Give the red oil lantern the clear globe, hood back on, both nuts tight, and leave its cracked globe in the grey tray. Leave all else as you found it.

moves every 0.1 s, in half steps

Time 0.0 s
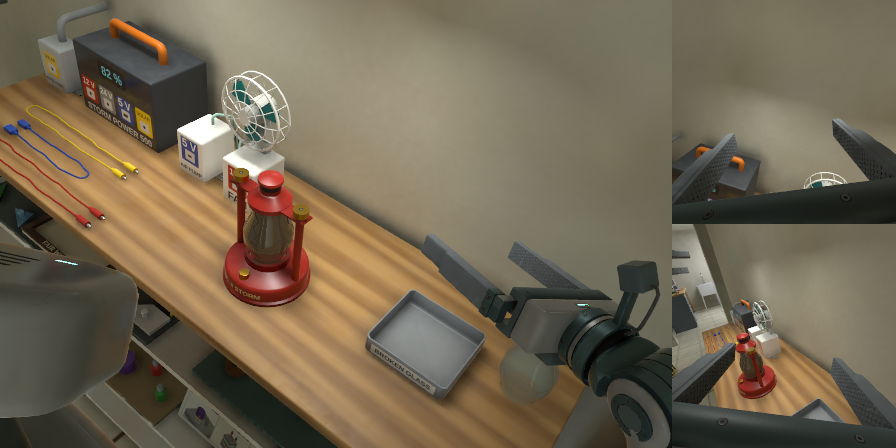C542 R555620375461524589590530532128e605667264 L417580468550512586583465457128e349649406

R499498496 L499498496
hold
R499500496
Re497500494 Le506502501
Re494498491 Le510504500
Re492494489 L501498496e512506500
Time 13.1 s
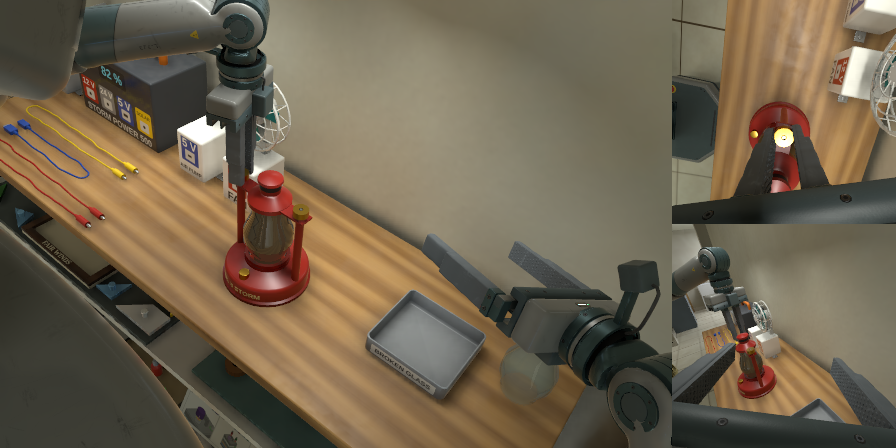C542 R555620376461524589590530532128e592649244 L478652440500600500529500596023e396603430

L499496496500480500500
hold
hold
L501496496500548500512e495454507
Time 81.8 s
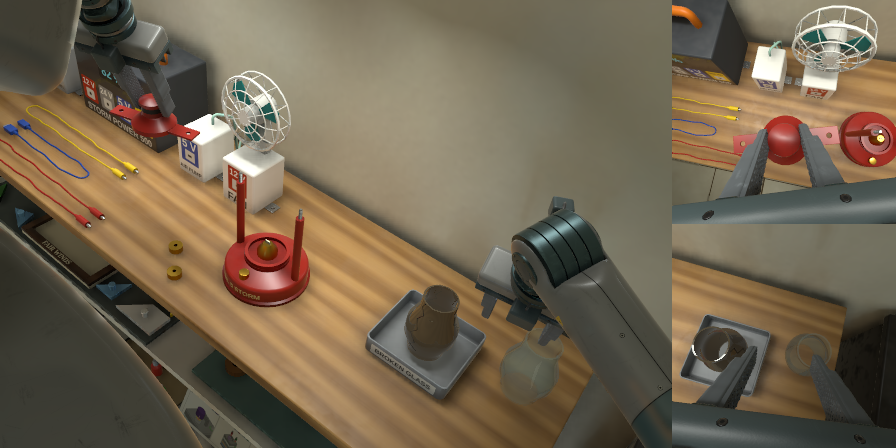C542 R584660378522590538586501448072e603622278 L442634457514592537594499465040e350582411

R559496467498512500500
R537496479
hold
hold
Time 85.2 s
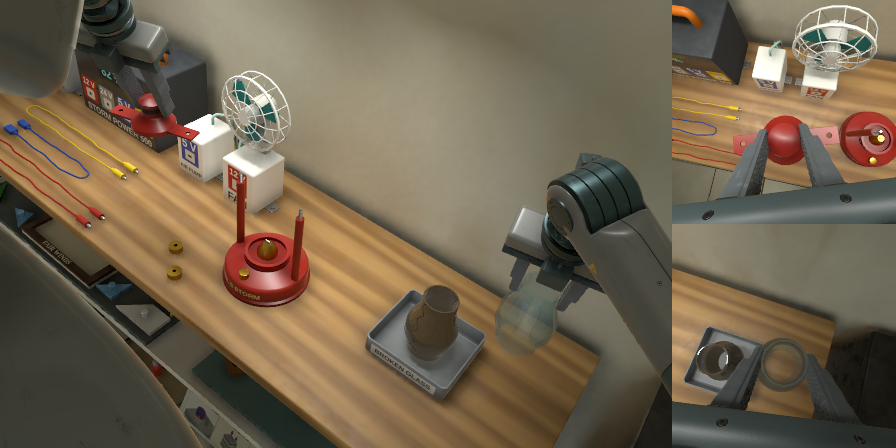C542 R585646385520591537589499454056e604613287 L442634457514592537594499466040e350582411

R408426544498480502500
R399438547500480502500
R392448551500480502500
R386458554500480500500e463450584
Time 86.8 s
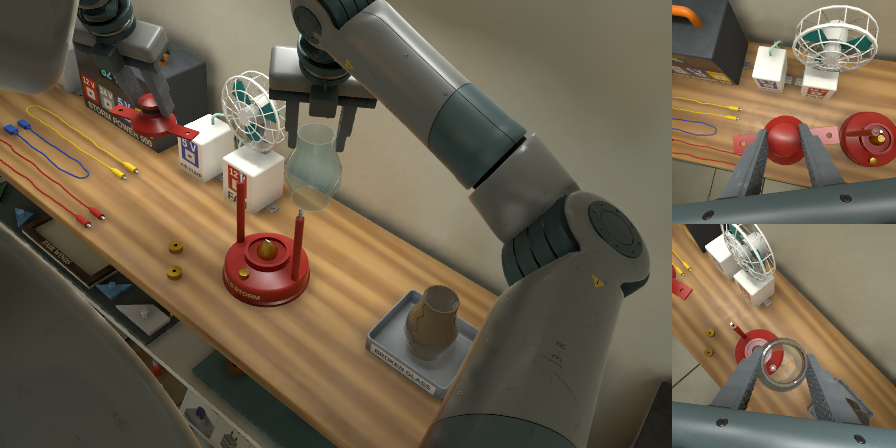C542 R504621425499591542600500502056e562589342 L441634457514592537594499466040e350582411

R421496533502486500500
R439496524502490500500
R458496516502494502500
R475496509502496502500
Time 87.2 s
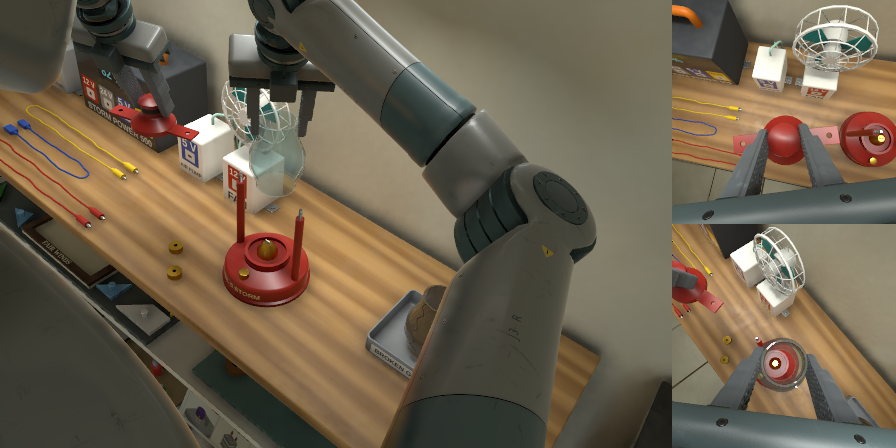C542 R493621430497591542600499508056e553588347 L441634457514592537594499466040e350582411

hold
hold
hold
R499506496
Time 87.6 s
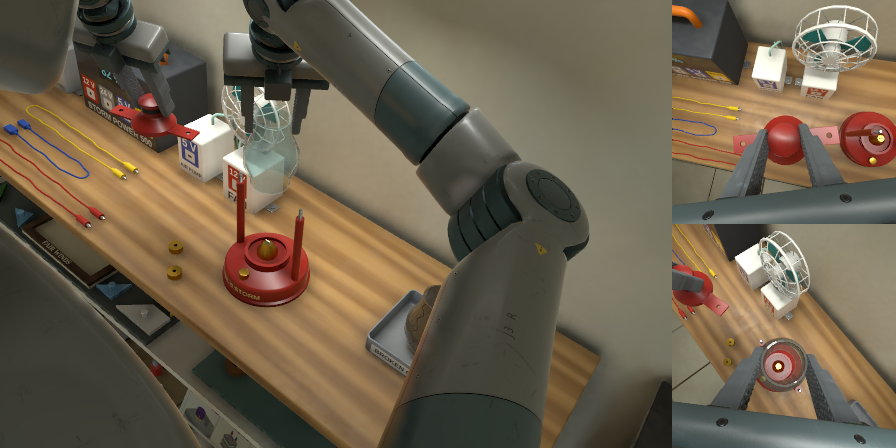C542 R490621432496590543600500510056e552588347 L442634457514592537594499465040e351582411

R499516496
R501536496
R501552496
R503568493e497552496
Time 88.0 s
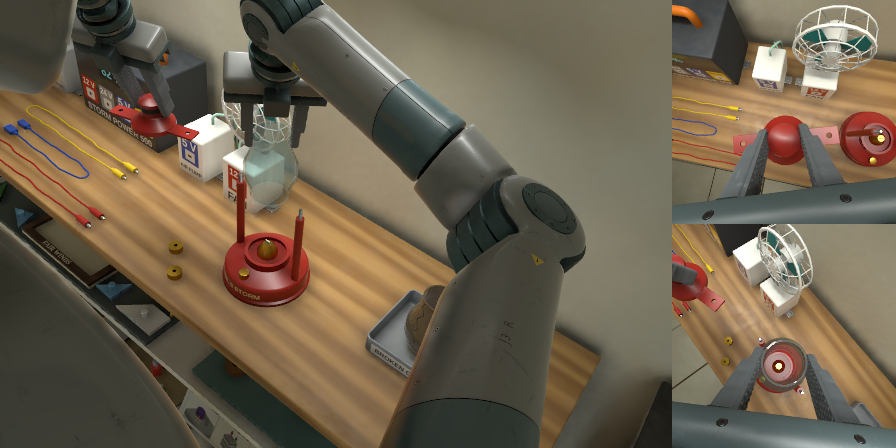C542 R490629432496590543600500510056e552591347 L441634457514592537594499465040e350582411

R501578496
R501586494
R499586496
R499582496
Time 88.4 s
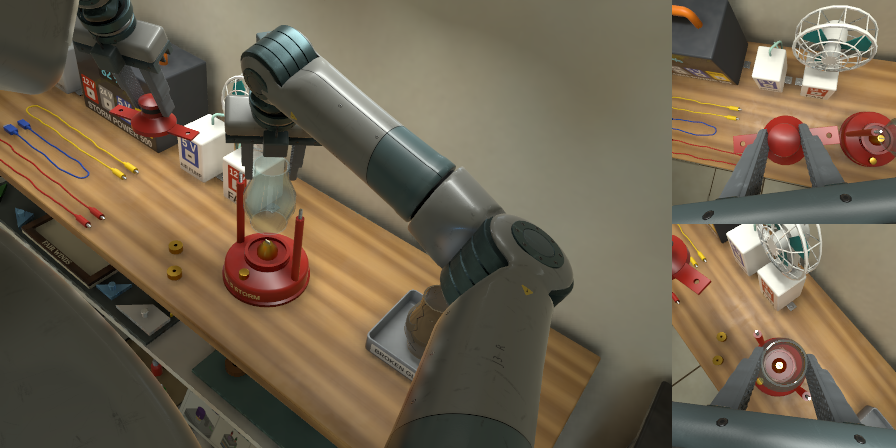C542 R490642431496590543600500510056e553602345 L442634457514592537594499465040e350582411

R499574496
R501562496
R501548496
R501532496
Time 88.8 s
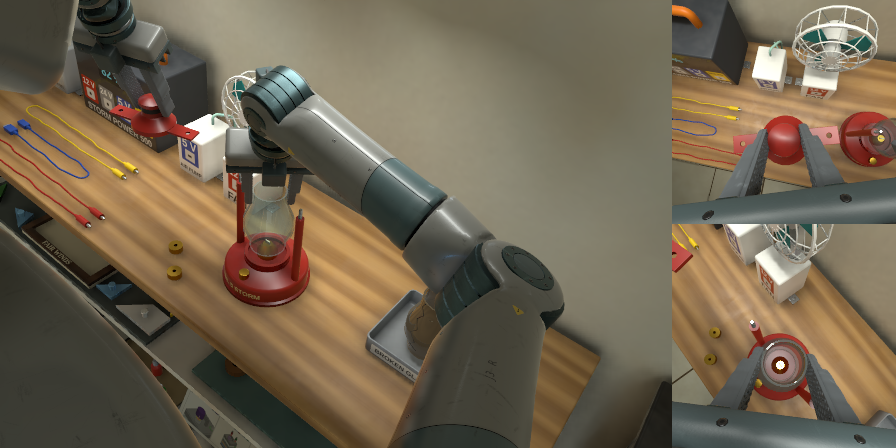C542 R490656431496590543600500510056e553609343 L442634457514592537594499465040e350582411

R499518496
R499506496
hold
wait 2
R501498496
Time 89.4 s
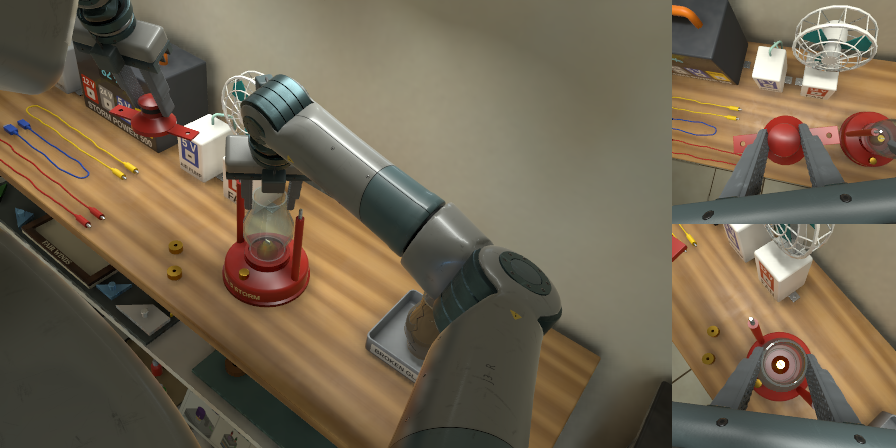C542 R490658431496590543600500510056e553611343 L441634457514592537594499466040e350582411

R502502498
R500506498
R500508498
R499508496
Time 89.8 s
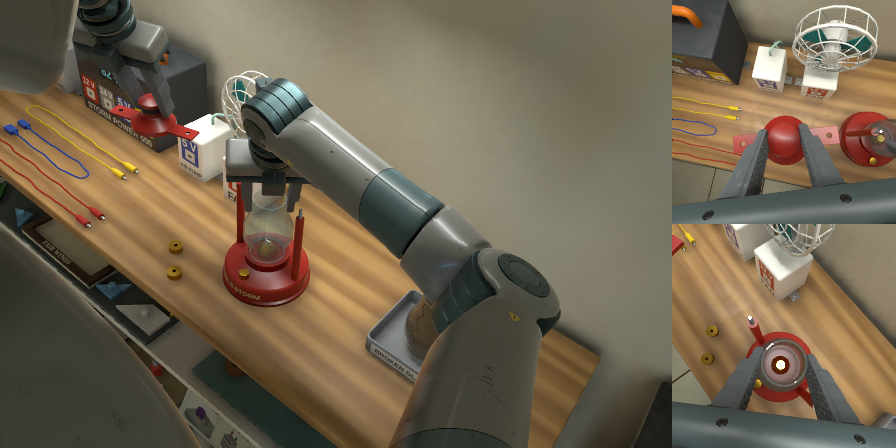C542 R490659431496590543600500510056e553611343 L442634457514592537594499465040e350582411

R501508496
R501508496
R501508496
R499506496
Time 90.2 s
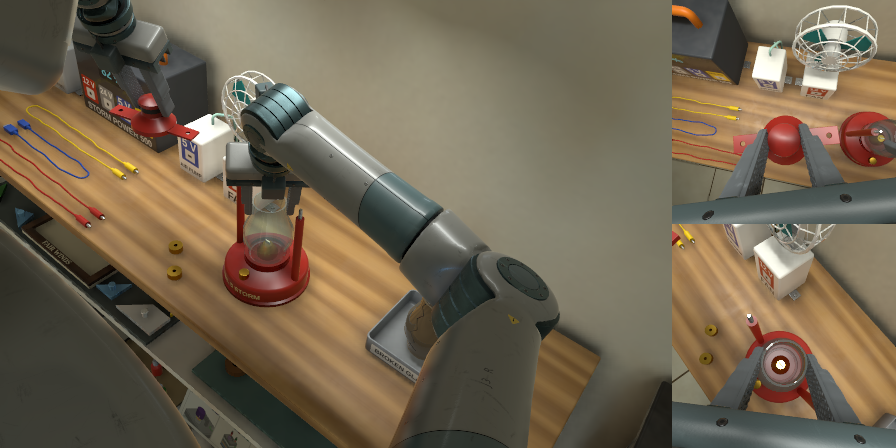C542 R490661431496590543600500510056e553612342 L441633457514592537594499465040e350582411

R499496496
hold
R502496498
hold
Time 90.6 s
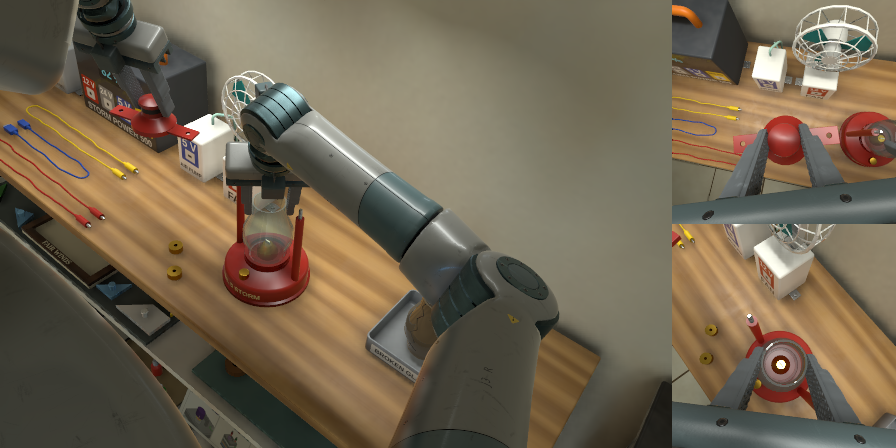C542 R490661431496590542600500510056e552612342 L442634457514592537594499465040e351582411

hold
hold
R499498496500500500516
hold
hold
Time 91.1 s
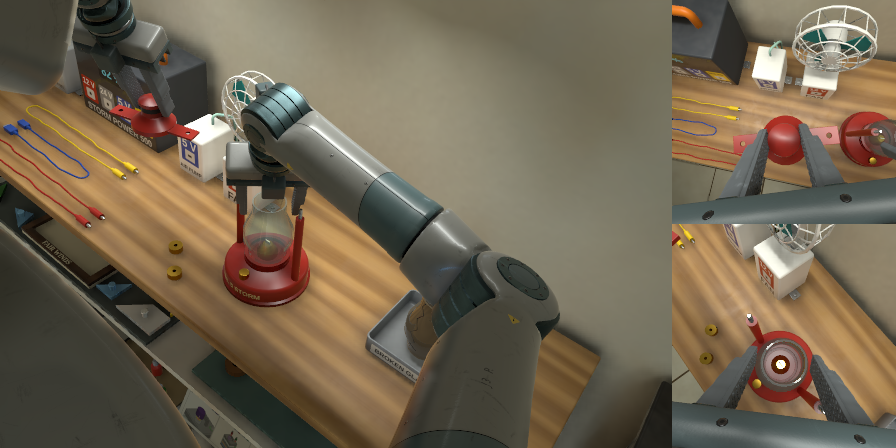C542 R490661431496590542600500510072e552612342 L441633457514592537594499465040e350582411

hold
R501496496
R501488494
R502478487 L505496493
R501464482 L514496487500502500500
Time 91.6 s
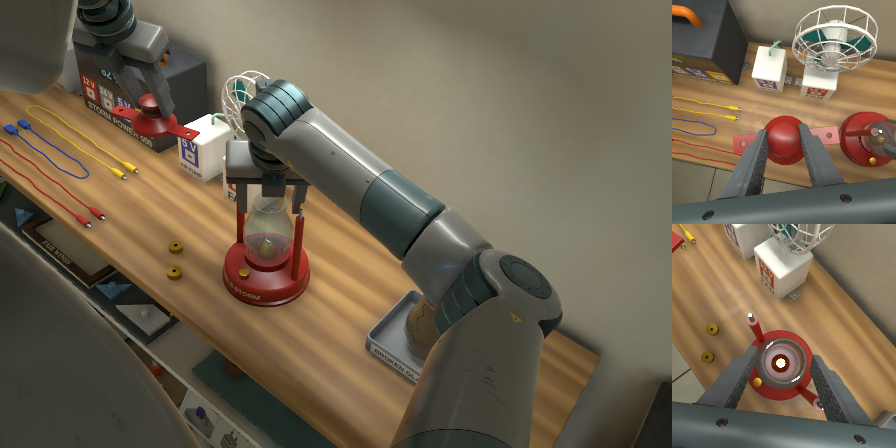C542 R490659430496590542600500510072e553611342 L442634457514592537594499465040e351582411

R503452475 L528498478500504500500
R507438470500502500500 L548498464500508500500
R513434463500504500500 L568498453500512500500
R528434452500508500500 L587498441500514500500
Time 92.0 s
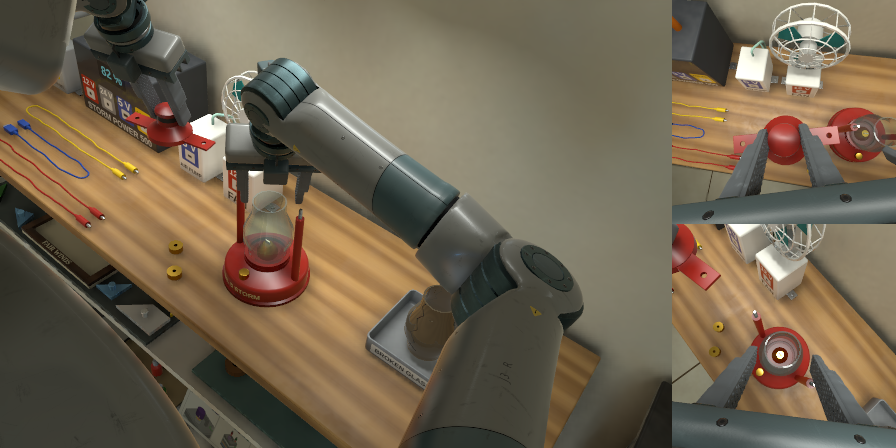C542 R492648425497590543600500508072e556607342 L451634451516592536592499460040e356583415

R546442441498510500500 L597498433500516500500
R564452427496514501500 L602498428500518500500
R580462418496518501500 L604498427500518500500e592502548
R589466410496518499500 L602498428500518500500
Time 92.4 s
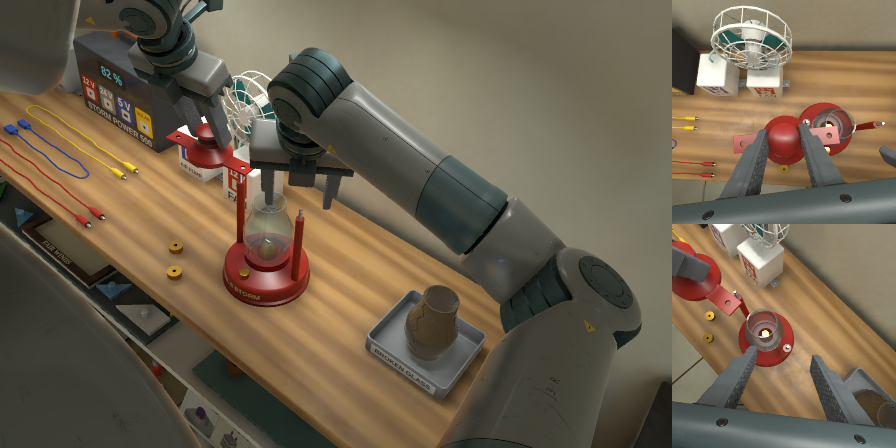C542 R502641414499591542600501501072e567604337 L467634440519592534588500452040e371585424

R592470407496520499500 L599498431500518500500
R594472405496520499500e585470435 L588498437500516500500
R594474405498520500500e586462429 L574498448500512498500
R594472403498520500500e589454420 L555498459500508498500
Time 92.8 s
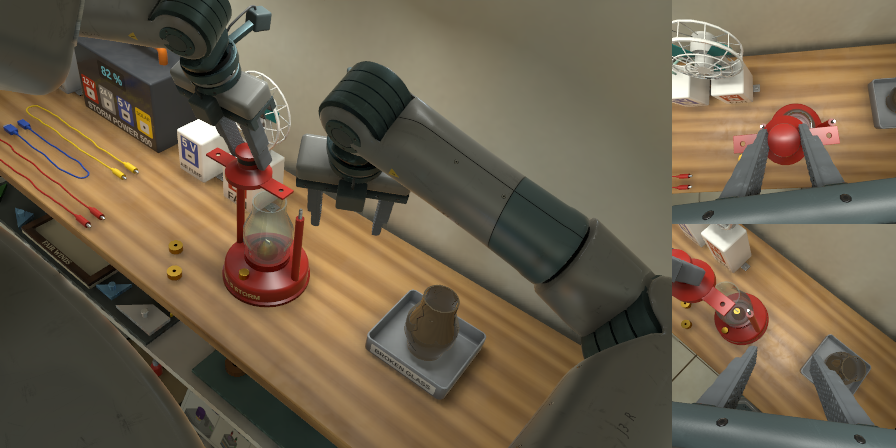C542 R521635396505591541599500487072e582599325 L485634429523592532582500443040e388585430

R594474403496518501500e582446417 L535498471500506498500
R594472403496518499500e579452412
R591474408496518499500e569466412
R582476415498518500500e557478416
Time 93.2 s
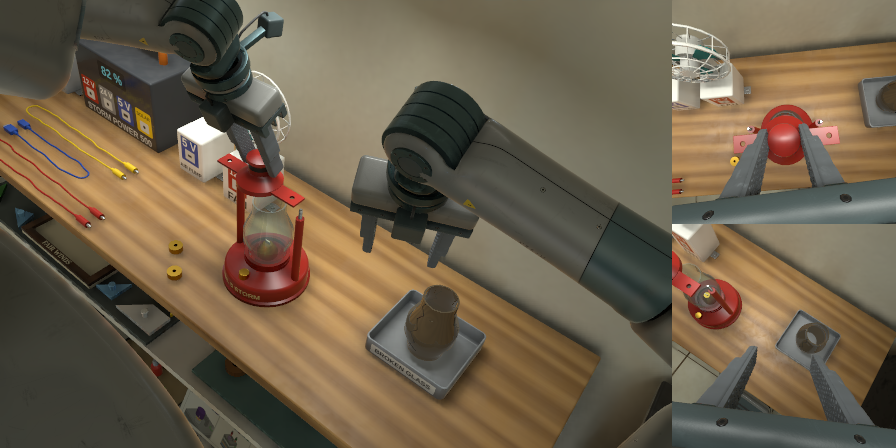C542 R535631382509592539597500477072e596592310 L488634426524592532581499442040e392585431

R570480430498516500500e550464421
R551486448498512500500e536460440
R534488465e523470459
Re510484480
